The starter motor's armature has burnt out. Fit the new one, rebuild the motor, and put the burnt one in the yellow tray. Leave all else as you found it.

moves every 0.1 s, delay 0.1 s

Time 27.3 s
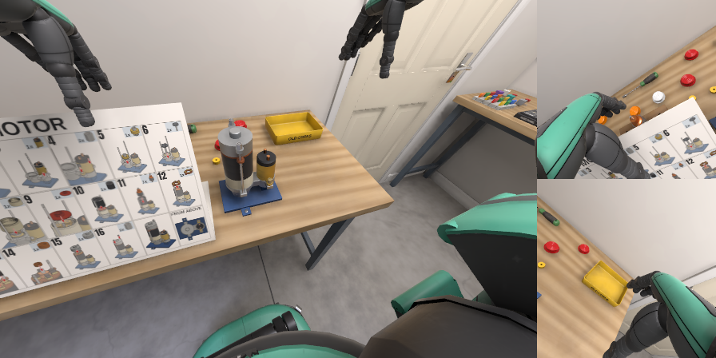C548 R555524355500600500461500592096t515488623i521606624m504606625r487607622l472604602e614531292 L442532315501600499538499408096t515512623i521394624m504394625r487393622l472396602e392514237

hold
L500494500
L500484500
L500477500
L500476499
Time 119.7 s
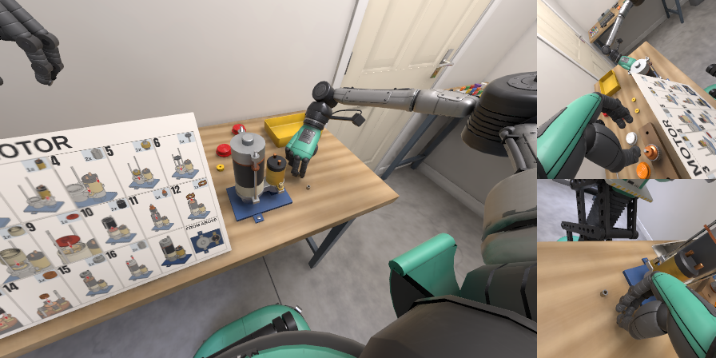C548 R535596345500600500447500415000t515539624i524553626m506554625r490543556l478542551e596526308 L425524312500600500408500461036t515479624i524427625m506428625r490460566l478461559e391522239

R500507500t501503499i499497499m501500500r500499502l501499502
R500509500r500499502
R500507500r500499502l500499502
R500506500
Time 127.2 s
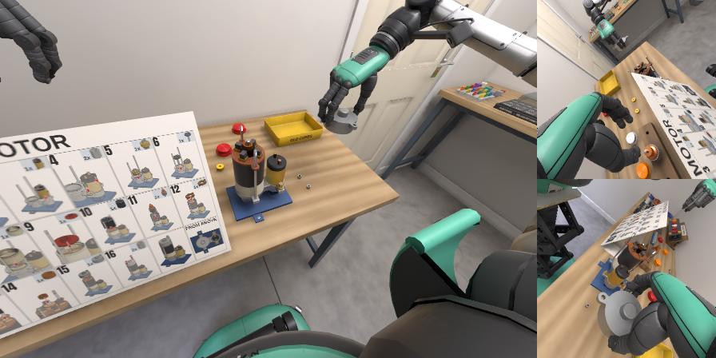C548 R553555348499600499408499461066t515507624i524588625m506587625r490542556l478542551e614523290 L425523312500600500408500461036t515479624i524427625m506428625r490460566l478461559e391522239

R512552505
R508551502
R506549501
R505545501e501504500
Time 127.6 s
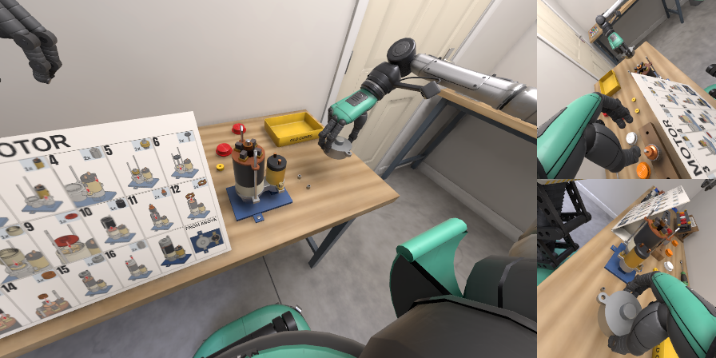C548 R557577350500600499408499461066t515507624i524588625m506587625r490542556l478542551e616528289 L425523312500600500408500461036t515479624i524427625m506428625r490460566l478461559e391522239

R503540501e500502502
R501533500
R501527499
R500514500
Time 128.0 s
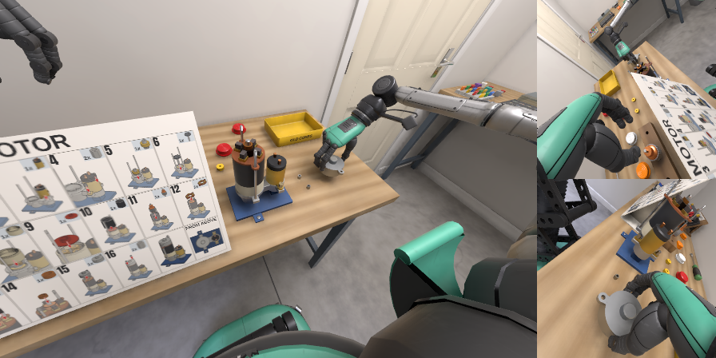C548 R558591350500600499408499461066t515507624i524588625m506587625r490542556l478542551e615529290 L425523312500600500408500461036t515479624i524427625m506428625r490460566l478461559e391522239

R500504500
hold
hold
hold
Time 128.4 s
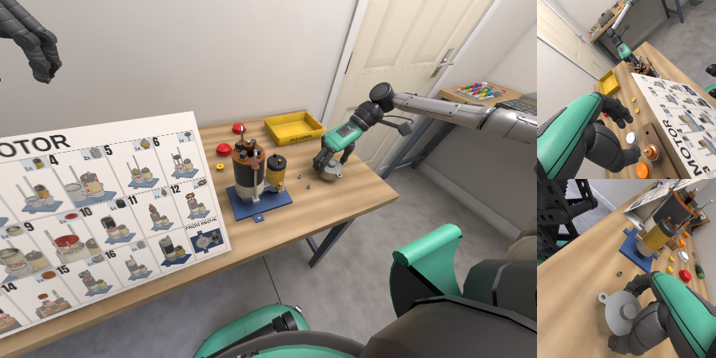C548 R558594350499600499408499461066t515507624i524588625m506587625r490542556l478542551e615529290 L425523312500600500408500461036t515479624i524427625m506428625r490460566l478461559e391522239

hold
R499498500
hold
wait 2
R500504500
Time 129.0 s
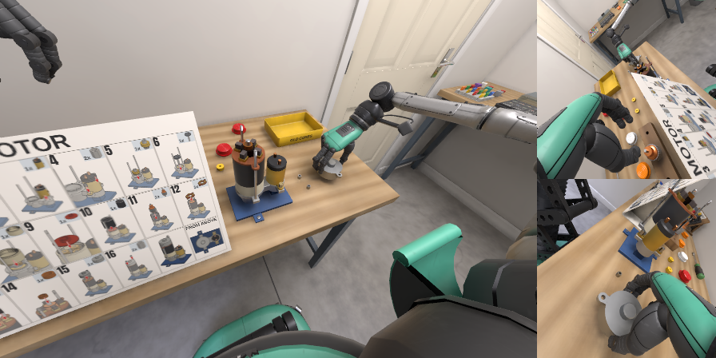C548 R558593350499600499408499461066t515507624i524588625m506587625r490542556l478542551e615529291 L425523312500600500408500461036t515479624i524427625m506428625r490460566l478461559e391522239

R501507500
R501509500
R500508500499500501500
R500506499
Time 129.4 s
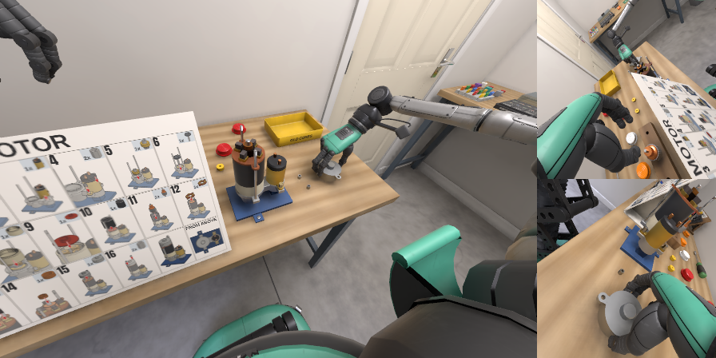C548 R558597350499600499408499461066t515507624i524588625m506587625r490542556l478542551e614530291 L425523312500600500408500461036t515479624i524427625m506428625r490460566l478461559e391522239

R500504500
R501503500
hold
hold
Rt501514499i499493500m500493499
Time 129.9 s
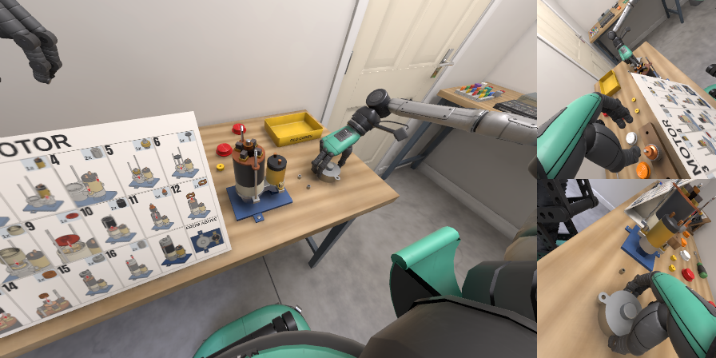C548 R558598351499600499408498461066t515507624i524588625m506587625r490542556l478542551e614530292 L425523312500600500408500461036t515479624i524427625m506428625r490460566l478461559e391522239

R501503499500499500500t500505500i500498500m500498500
Rt500499500i500501500m500501500
R501502499t500499500i500501500m500501500
Rt500498500i500502500m500502500
R500498500t500498500i500502500m500502500
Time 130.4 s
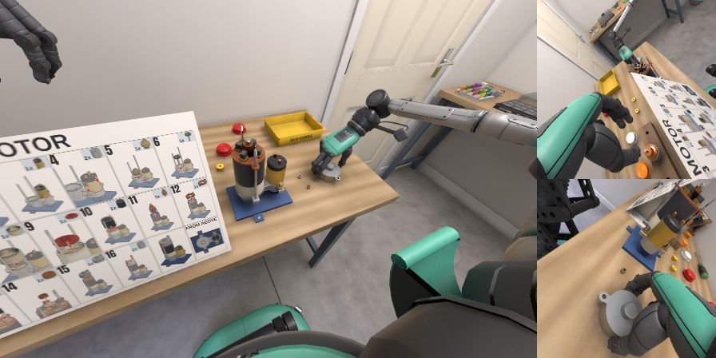C548 R558598350499600499408498460069t515505624i524589625m506589625r490542556l478542551e614530292 L425523312500600500408500461036t515479624i524427625m506428625r490460566l478461559e391522239

R500489500t500494500i500505500m500505500r500499501l500499501
R500477500t500490500i500509500m500510500r501497503l500500503
R500464500t500492500m500508500r500499506l500499504
R499455500r500499505l501498506
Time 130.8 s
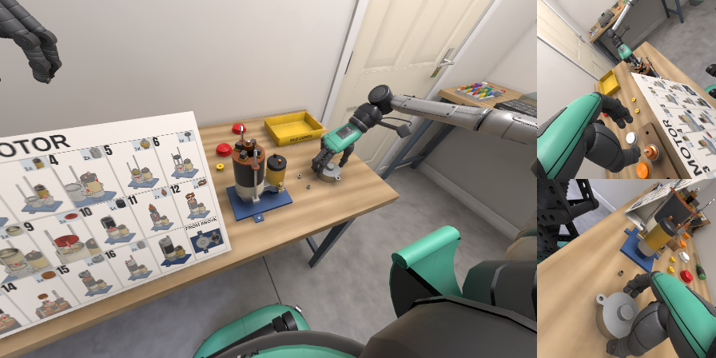C548 R558592350498600499408498460086t515496624i524597625m506597625r490540558l478542553e615529290 L425523312500600500408500461036t515479624i524427625m506428625r490460566l478461559e391522239

R499449500
R500447500r500500502l500500502
R499446500r500500502l500500502
R497447500r500500502
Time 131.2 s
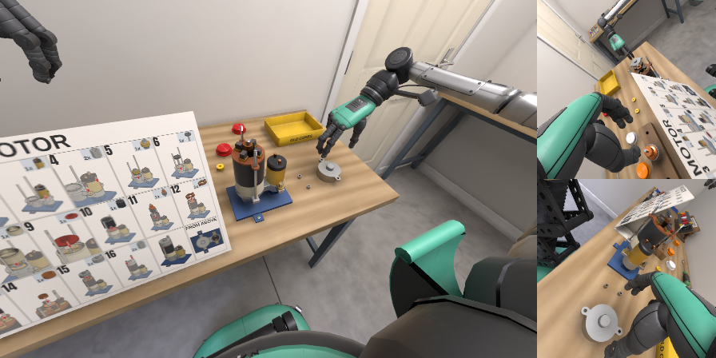C548 R558570350499600499408498460090t515494624i524600625m506599625r490540563l478540558e616527290 L425523312500600500408500461036t515479624i524427625m506428625r490460566l478461559e391522239

R492448497500500499500r500500502l501499502
R484451493r500500502e492485507
R473459488e492484507
R463468484
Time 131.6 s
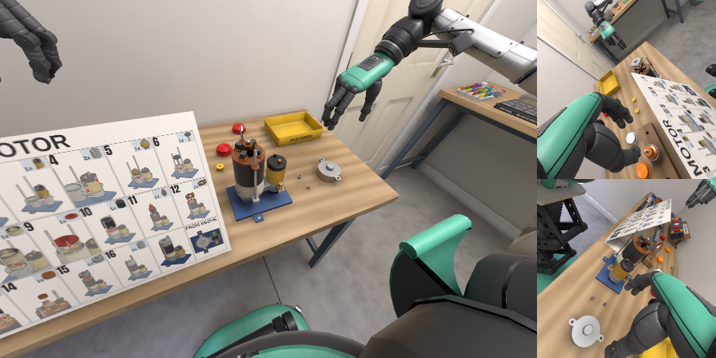C548 R554549348500600500408499460090t515494624i524599625m506599625r490540565l479539560e613521292 L425523312500600500408500461036t515479624i524427625m506428625r490460566l478461559e391522239

R456481481500501500500
R453490479
R451496478500500500500
R451499478e488488509
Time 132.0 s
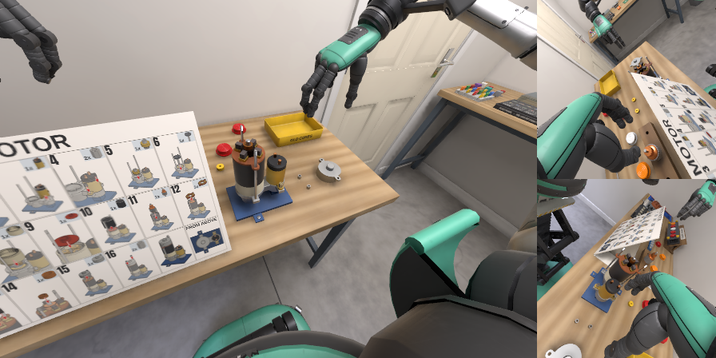C548 R535542340500600500408500461090t515494624i524599625m506599625r490540566l479539560e609517296 L425523312500600500408500461036t515479624i524427625m506428625r490460566l478461559e391522239

R451500478e486487510
R451500478e483488512
R451500478e480487513
R452501479501500500500e478486513
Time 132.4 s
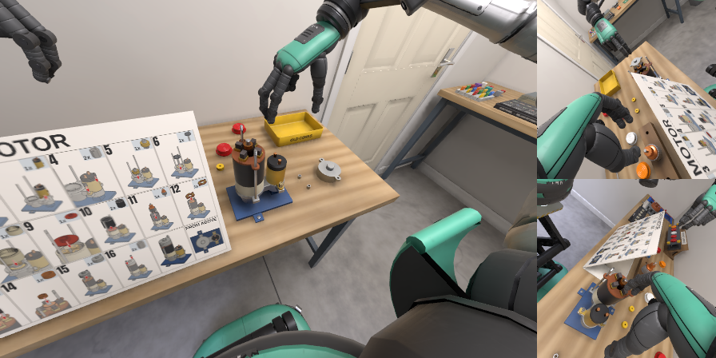C548 R517541332501600500408501460090t515494624i524599625m506599625r490540566l479539560e604513299 L425523312500600500408500461036t515479624i524427625m506428625r490460566l478461559e391522239

R457508481e479489512
R465515484e483495510
R480523491e491500506
R493527498
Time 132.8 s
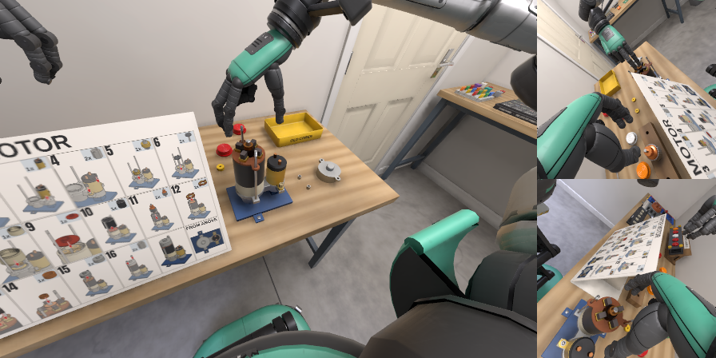C548 R498546323502600500408502460090t515494624i524599625m506599625r490540566l479539560e594508305 L425523312500600500408500461036t515479624i524427625m506428625r490460566l478461559e391522239

R500526500
R501523500
R501519500
R500515500
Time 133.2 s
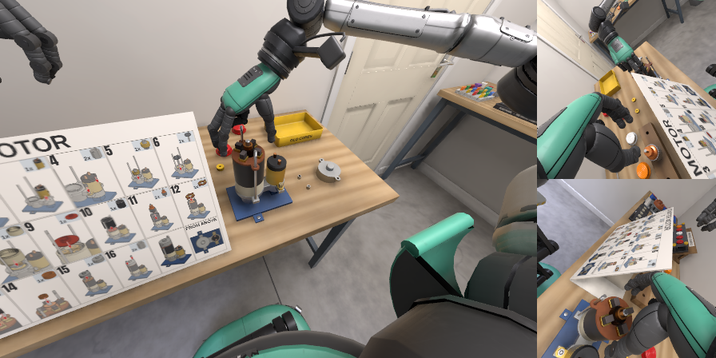C548 R497556323501600500408501461090t515494624i524599625m506599625r490540566l479539560e595512306 L425523312500600500408500461036t515479624i524427625m506428625r490460566l478461559e391522239

R500509500
R500503500
hold
hold
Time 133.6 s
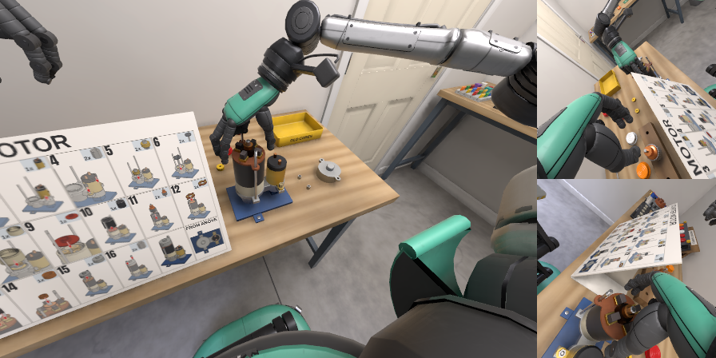C548 R497560323501600500408501461090t515494624i524599625m506599625r490540566l479539560e595513306 L425523312500600500408500461036t515479624i524427625m506428625r490460566l478461559e391522239

Rt500503500i500497500m500497500
R501500499t500509500i500491500m500491500
Rt500512500i500488500m500488500
R500500500i500493500m500493500
Rt500505500r500500499l500500499
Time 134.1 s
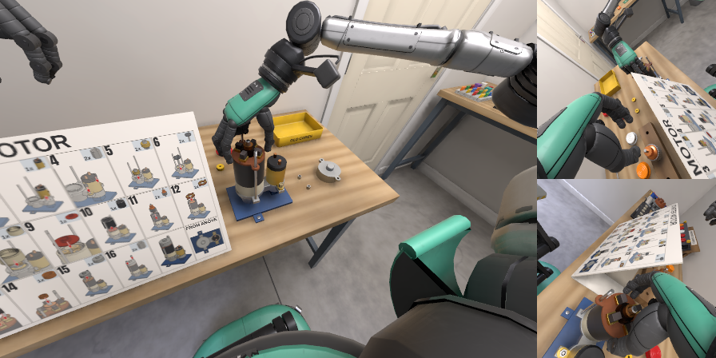C548 R497560323501600500408501461069t515505624i524589625m506589625r490540566l479539560e596513306 L425523312500600500408500461036t515479624i524427625m506428625r490460566l478461559e391522239

Rt500509500i500496500m500496499r500500497l501500497
hold
Rt500509500i499494500m500495500r500500497l501500497
Rt500509500r500500497l501500497
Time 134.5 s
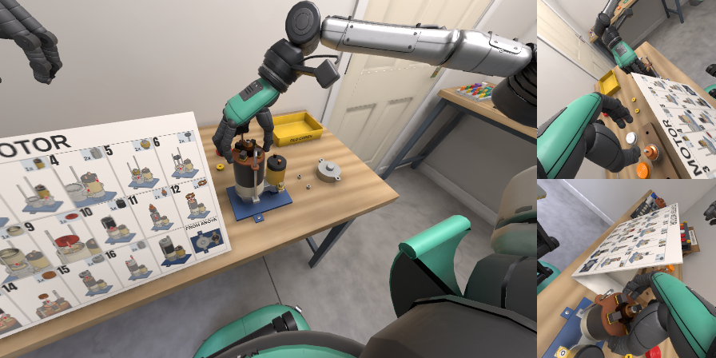C548 R497560323501600500408501461067t515506624i524588625m506588625r490540563l479539557e595513306 L425523312500600500408500461036t515479624i524427625m506428625r490460566l478461559e391522239

hold
Rr500500497l500500498
Rl500500498
hold
R500497500i500495500r500501498l500501498
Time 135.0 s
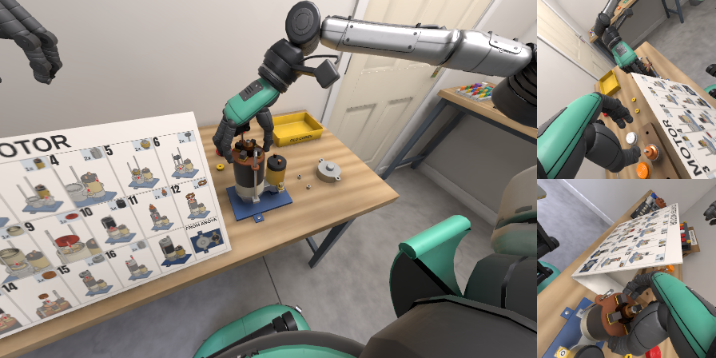C548 R497560323501600500408501460067t515506624i524588625m506587625r490540559l479539554e595513306 L425523312500600500408500461036t515479624i524427625m506428625r490460566l478461559e391522239

R500493500
R500489499
R500487499r500501499l500501499
R500484500
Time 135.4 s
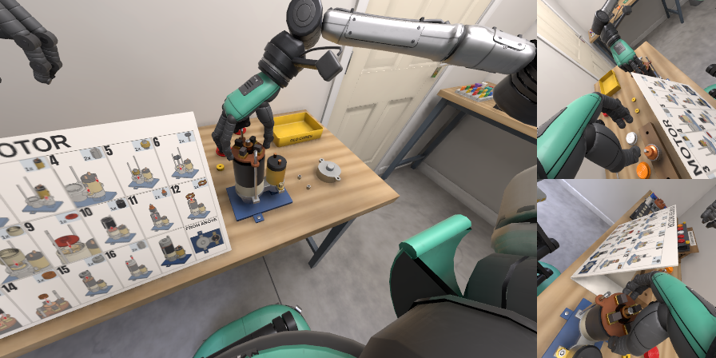C548 R497556323501600501408501460067t515506624i524588625m506587625r490541557l479540552e595512305 L425523312500600500408500461036t515479624i524427625m506428625r490460566l478461559e391522239

R500483500e498491498 L501500500
R500483500r499502499l500501499 L508500501
R501483500 L518500502
R502483501 L531500504
